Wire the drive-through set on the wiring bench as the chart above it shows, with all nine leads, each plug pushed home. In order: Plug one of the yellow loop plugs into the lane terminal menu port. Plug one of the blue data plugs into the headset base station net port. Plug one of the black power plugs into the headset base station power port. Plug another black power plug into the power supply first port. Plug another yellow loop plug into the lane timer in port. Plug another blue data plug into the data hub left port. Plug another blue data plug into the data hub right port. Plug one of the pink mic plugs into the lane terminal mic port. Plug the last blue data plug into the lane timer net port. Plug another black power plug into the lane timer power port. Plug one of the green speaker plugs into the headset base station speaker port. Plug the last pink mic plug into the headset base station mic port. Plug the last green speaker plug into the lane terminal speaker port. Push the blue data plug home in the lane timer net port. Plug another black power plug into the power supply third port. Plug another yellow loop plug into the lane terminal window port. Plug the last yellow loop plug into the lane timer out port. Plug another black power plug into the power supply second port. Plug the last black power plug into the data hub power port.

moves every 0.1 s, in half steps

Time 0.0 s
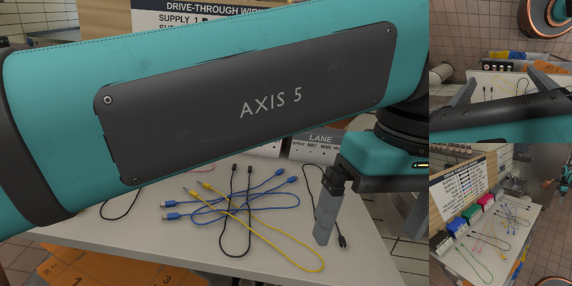C528 R550564310500600500401500488110

R499498497
B501495500
B503483500
B506468500
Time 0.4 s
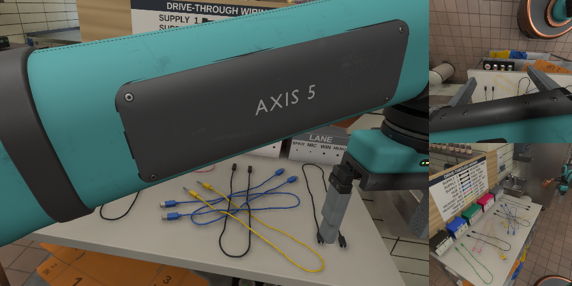C528 R554564311500600500401500488110

R503500499 B509455499
B510448499
B510449499
B508455499
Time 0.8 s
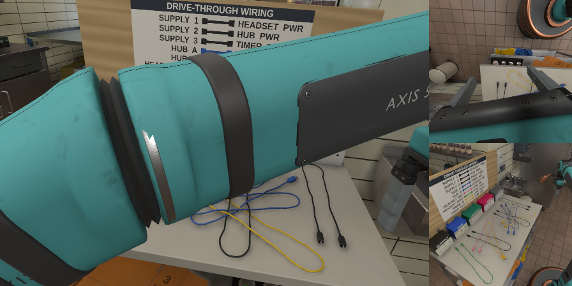C528 R576564318500600500401500488110

B506467499
B503482500
hold
hold
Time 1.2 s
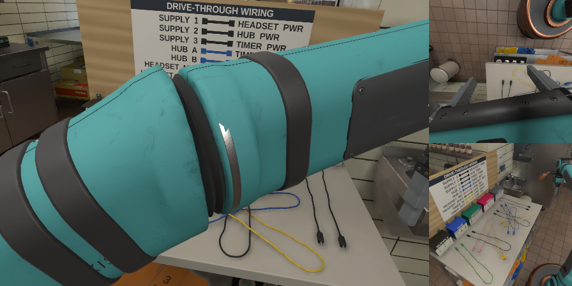C528 R582563320500600500401500489110

hold
hold
hold
hold
hold
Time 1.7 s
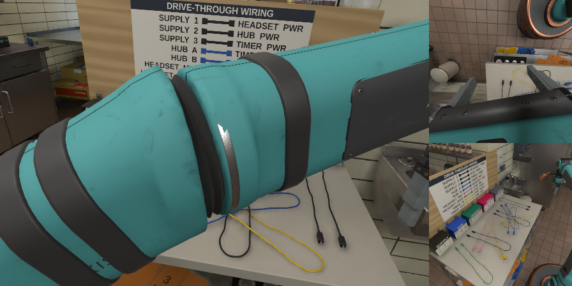C528 R582564320500600500401500489110

R491502507510498502486
R480508518521496501460
R466516534537492505463
R455520545548490508460
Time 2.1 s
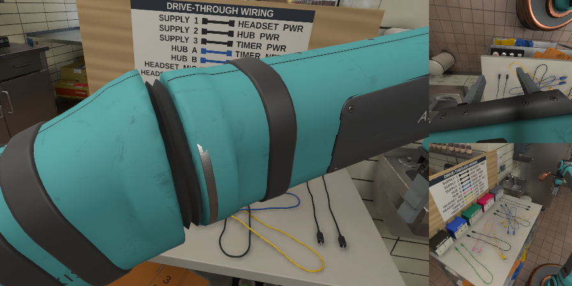C528 R578566324497599515401500485057

R452522553554488510472
R453522551554490510481
R460518543546492509500
R470512529534494506500
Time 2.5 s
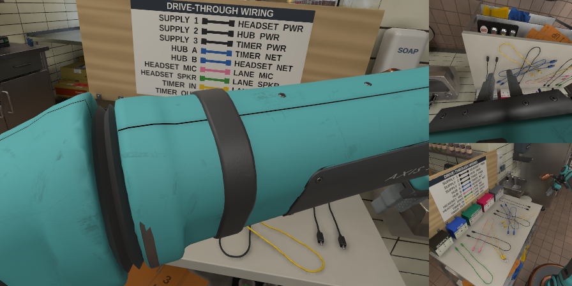C528 R571570333490589544402500479027

R484504515520496503500
R492500505
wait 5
R497496497
hold
hold
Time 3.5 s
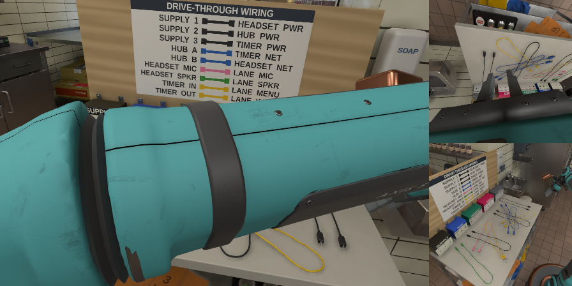C528 R569571335489586549403500478027

R497496497
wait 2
R485504511500496500500
R472512530500492500500
R450524554500486500500
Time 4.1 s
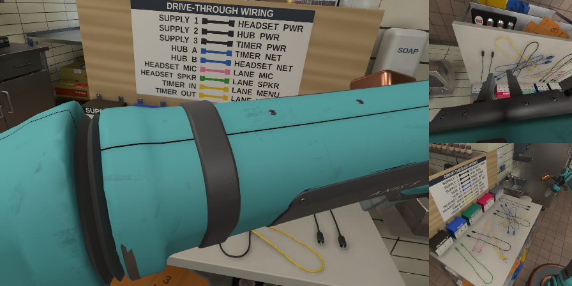C528 R567572337488587549403500476027

R435530570500484500500
R426536583500480500500
R422536588500480500500
R419538589500478500500
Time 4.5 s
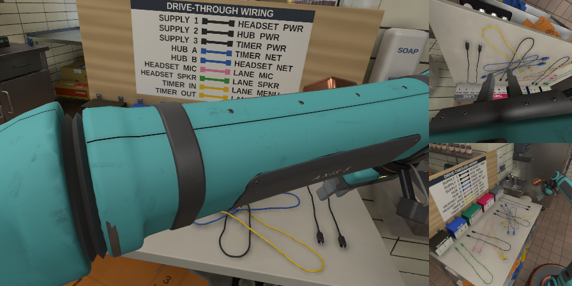C528 R555578351482587546406500465027

R419538589502478501500
R419538589502478501500
R421538590502480501500
R421538590502480501500
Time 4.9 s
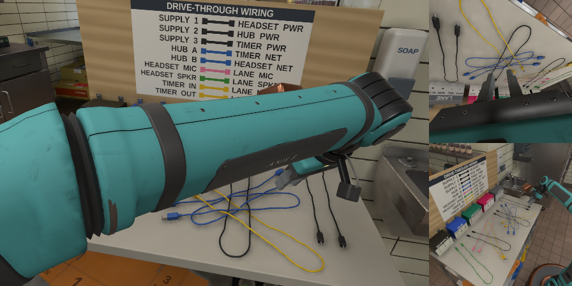C528 R541586368476587544412500452027

R421538590502478501500
R421538590502478501500
R419538589500478500500
R419538589500478500500
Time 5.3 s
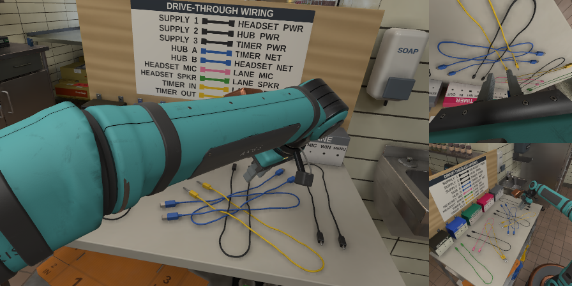C528 R527593385471587540419500441027

R420538587502478501500
R424542589502480501500
R425544587502480501500
R429552580502480501500
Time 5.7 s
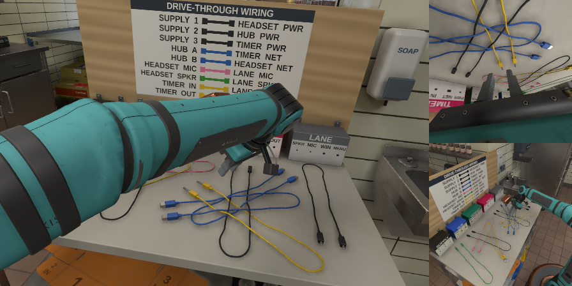C528 R513601401466587536428500431027

R437558570502482501500
R452556553502486501500
R468544533500490500500
R484526515
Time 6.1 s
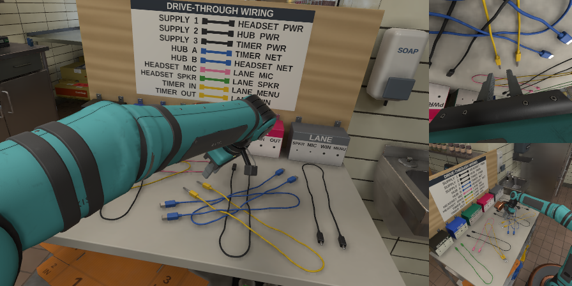C528 R503612412463587532435500424027

hold
hold
hold
R497510503501506503497
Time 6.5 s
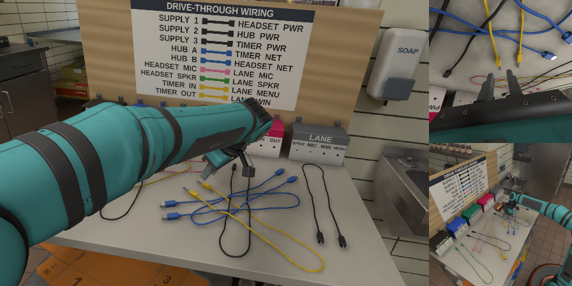C528 R503613413462587532436500423026

R495524507501510503500
R495538507502510501500
R497544503500508500500
R498540499
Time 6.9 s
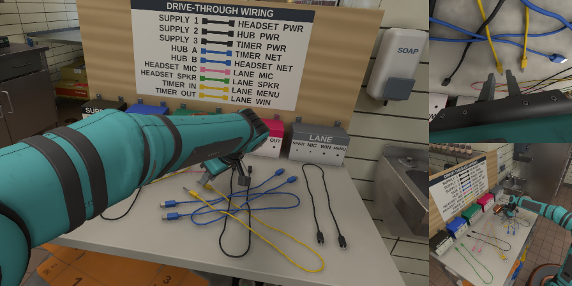C528 R502621414463586534431500427024

R499534497
R499520497
hold
hold
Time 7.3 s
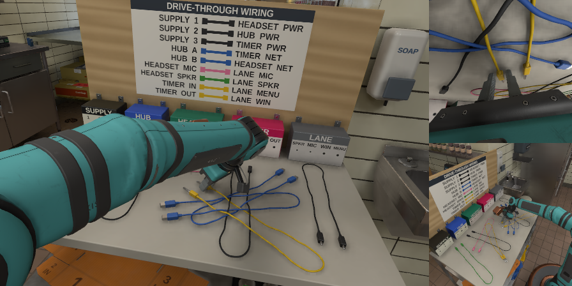C528 R502624414463586535431500428024

hold
R499498497500500500476
hold
hold
hold
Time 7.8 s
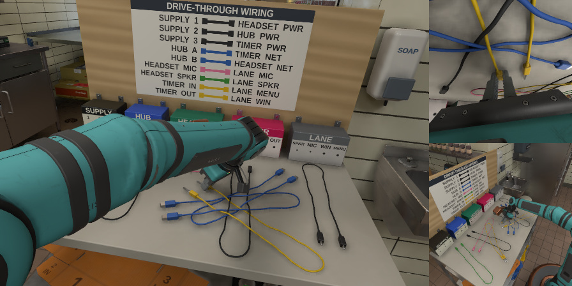C528 R502624414463586535431500428012

hold
hold
R501478498
R504456500500504500500
R515424501501508498500
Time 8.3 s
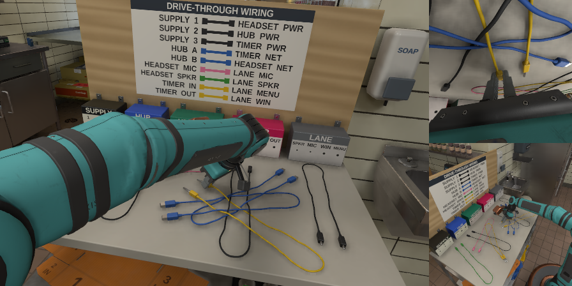C528 R503621414463586535431499428012

R526406504501512498500
R555408508500516500500
R583428512502522501500
R607458517502526501500
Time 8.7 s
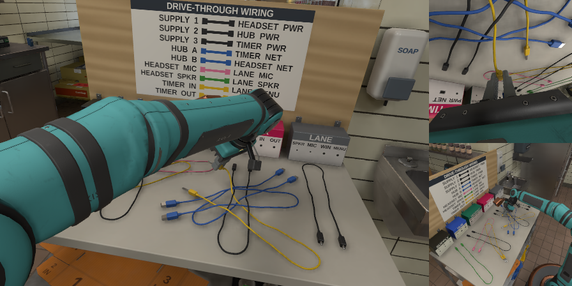C528 R512606416467586538424500435012

R617480518501528498500
R621492520501530498500
R623498521501530498500
R623498519500530500500
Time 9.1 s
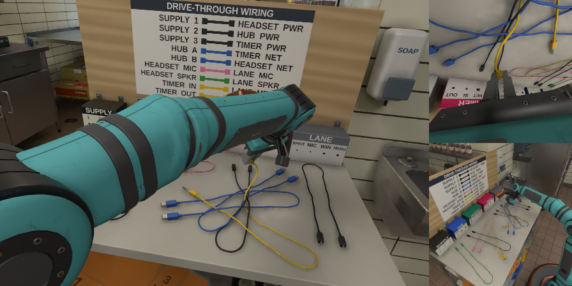C528 R534604420474586544413499450012

R625498519501528498500
R625498519501528498500
R623496519501528498500
R623496519501530498500
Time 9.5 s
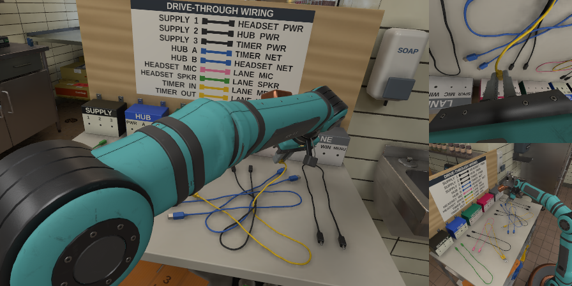C528 R557604424483586547406499467012

R623496521501530498500
R623498521501530498500
R623498521501528498500
R623496519501528498500
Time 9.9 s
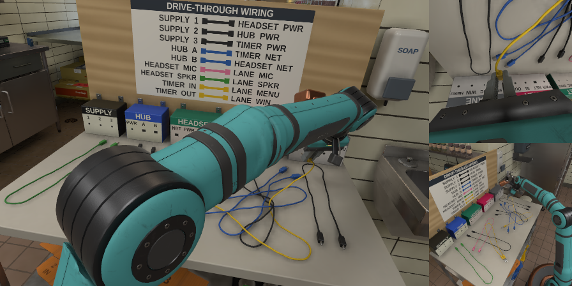C528 R580604428492586550401499485012

R625498519501528498500
R621502524500530500500
R617510531500530500500
R595530542501526498500
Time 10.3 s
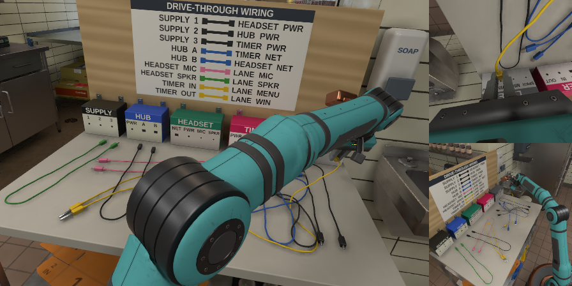C528 R602605433501587550400499503012

R570546552501522498500
R539548551501516498500
R518538539501510498500
R505520521
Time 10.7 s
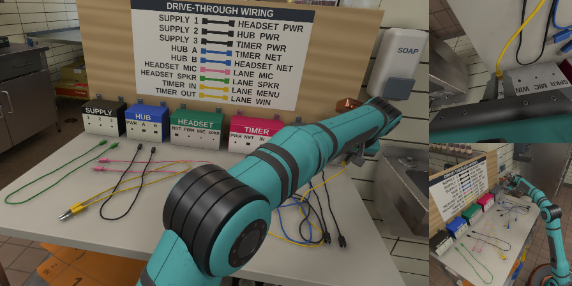C528 R612614442507587549401499515012

R500506506501502498500
hold
hold
hold
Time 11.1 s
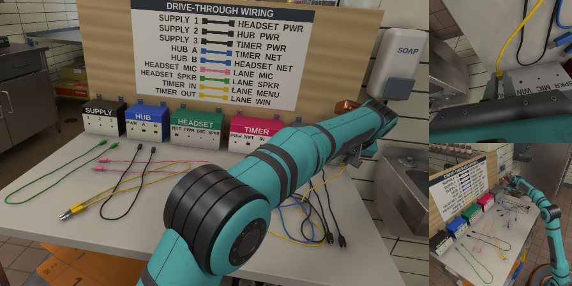C528 R612615443508586550401500516012

hold
hold
hold
hold
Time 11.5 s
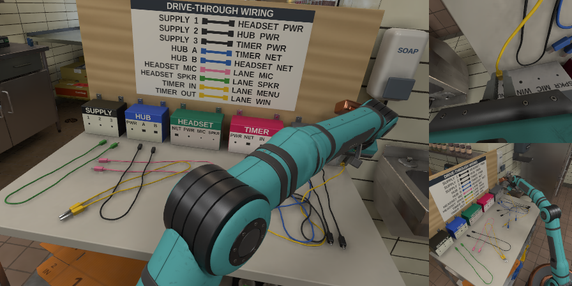C528 R612615443508587550401500515012

hold
R499496497
hold
hold
